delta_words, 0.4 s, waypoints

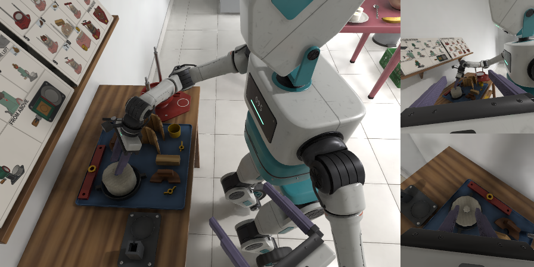R -320 789 502, -45 86 -23, -45 0 89, 50. L 74 502 217, -55 7 83, 84 3 55, 128. Base. Camera 918, -2 78 63, 100 2 0

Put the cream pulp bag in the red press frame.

R left 9 down 30 near 5 tipaway 0 L tipaway 0 B500500500
